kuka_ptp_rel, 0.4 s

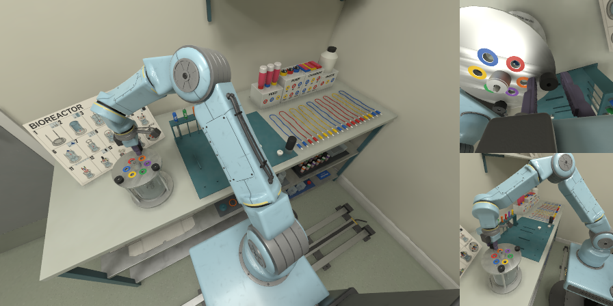R joints -4 41 39 91 -48 69 -50, 544 263 191, 0 0 -100, 99 -13 0, 36. Torso joints 528. Base. Camera 8 150 710, 56 -28 -78, -45 -90 0

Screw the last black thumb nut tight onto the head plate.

PTP_REL {A1 5.25, A2 1.87, A3 6.96, A4 0.99, A5 -6.50, A6 1.98, A7 -41.70}
